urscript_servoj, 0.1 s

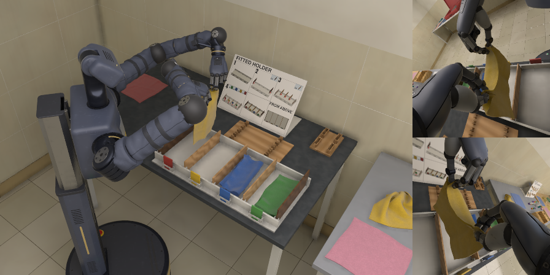R joints 125 6 -95 106 -97 87 -78, 449 76 332, 7 0 -100, 100 -4 7, 1, tips 15 41 122, 24 56 124, 6 57 124, -10 43 56, -22 41 51. L joints 93 40 -66 73 124 -98 -61, 539 183 332, -2 -7 -100, 25 97 -7, 0, tips 18 -41 123, 23 -56 125, 6 -52 123, -10 -43 56, -22 -42 51. Torso joints 681. Base. Camera 105 -1235 1336, 21 72 -66, 97 -26 2
servoj([2.1880, 0.1125, -1.6626, 1.8535, -1.6930, 1.5248, -1.3582]) # right
rq_move(254) # right
set_thumb([0.015, 0.041, 0.122]) # right
set_index([0.024, 0.056, 0.124]) # right
set_middle([0.006, 0.057, 0.124]) # right
set_ring([-0.010, 0.043, 0.056]) # right
set_little([-0.022, 0.041, 0.051]) # right
servoj([1.6165, 0.7057, -1.1580, 1.2732, 2.1579, -1.7107, -1.0630]) # left
rq_move(255) # left
set_thumb([0.018, -0.041, 0.123]) # left
set_index([0.023, -0.056, 0.125]) # left
set_middle([0.006, -0.052, 0.123]) # left
set_ring([-0.010, -0.043, 0.056]) # left
set_little([-0.022, -0.042, 0.051]) # left
set_torso([0.681])
set_base([0.000, 0.000, 0.0000])

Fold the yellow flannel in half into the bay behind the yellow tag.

servoj([2.1892, 0.1087, -1.6619, 1.8505, -1.6917, 1.5266, -1.3581]) # right
rq_move(255) # right
set_thumb([0.017, 0.052, 0.117]) # right
set_index([0.022, 0.051, 0.122]) # right
set_middle([0.006, 0.052, 0.121]) # right
set_ring([-0.011, 0.044, 0.056]) # right
set_little([-0.021, 0.042, 0.052]) # right
servoj([1.6147, 0.7100, -1.1566, 1.2755, 2.1585, -1.7108, -1.0654]) # left
set_thumb([0.017, -0.054, 0.118]) # left
set_index([0.022, -0.048, 0.122]) # left
set_middle([0.006, -0.049, 0.121]) # left
set_base([0.000, 0.000, -0.0604])
